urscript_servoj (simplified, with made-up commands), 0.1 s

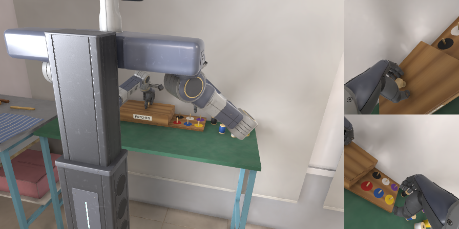R joints 48 55 -76 97 25 -68 41, 588 -189 143, 17 0 -98, 98 2 17, 56, tips 15 12 124, 21 82 125, 4 82 126, -13 82 122, -28 85 109. L joints -9 43 -8 64 -11 -69 9, 666 106 88, 7 16 -98, -99 9 -5, 46, tips 15 -16 125, 20 -78 125, 4 -77 125, -12 -78 121, -28 -78 109. Torso joints 597. Base. Camera -645 -347 631, 89 21 -40, 24 -97 4
right: servoj([0.8323, 0.9526, -1.3335, 1.6908, 0.4379, -1.1900, 0.7132])
right: rq_move(107)
right: set_thumb([0.015, 0.012, 0.124])
right: set_index([0.021, 0.082, 0.125])
right: set_middle([0.004, 0.082, 0.126])
right: set_ring([-0.013, 0.082, 0.122])
right: set_little([-0.028, 0.085, 0.109])
left: servoj([-0.1639, 0.7495, -0.1372, 1.1197, -0.1866, -1.1989, 0.1653])
left: rq_move(132)
left: set_thumb([0.015, -0.016, 0.125])
left: set_index([0.020, -0.078, 0.125])
left: set_middle([0.004, -0.077, 0.125])
left: set_ring([-0.012, -0.078, 0.121])
left: set_little([-0.028, -0.078, 0.109])
set_torso([0.597])
set_base([0.000, 0.000, 0.0000])

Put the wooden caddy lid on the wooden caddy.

right: set_index([0.021, 0.083, 0.125])
right: set_little([-0.027, 0.084, 0.109])
left: servoj([-0.1637, 0.7506, -0.1369, 1.1222, -0.1860, -1.2020, 0.1644])
left: rq_move(133)
left: set_middle([0.005, -0.078, 0.126])
left: set_ring([-0.012, -0.077, 0.121])
left: set_little([-0.028, -0.079, 0.109])
set_base([0.000, 0.000, -0.0004])
